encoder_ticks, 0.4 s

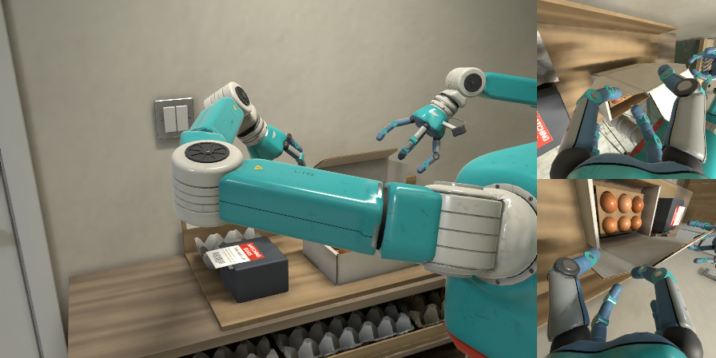R joints 85 59 -60 105 104 -58 26, 488 -77 1087, 21 64 -74, 71 42 57, 105, tips 0 -53 123, 18 0 123, 0 65 123, -18 0 123. L joints 81 67 -60 86 -52 72 -22, 522 206 1086, 5 -68 -73, 54 -60 59, 120, tips 0 61 124, 18 0 123, 0 -73 123, -18 0 123. Torso joints 415. Camera -304 722 1387, 83 -46 -31, -49 -87 -3
3012,2718,1366,3246,3237,1387,2339,105,0,-53,123,18,0,123,0,65,123,-18,0,123,2969,2816,1361,3027,1461,2870,1800,120,0,61,124,18,0,123,0,-73,123,-18,0,123,415

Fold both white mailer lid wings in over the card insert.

2993,2712,1339,3261,3192,1416,2446,104,0,-54,123,17,0,123,0,64,123,-18,0,123,2948,2815,1336,3046,1443,2825,1877,120,0,61,124,18,0,123,0,-72,124,-18,0,123,415
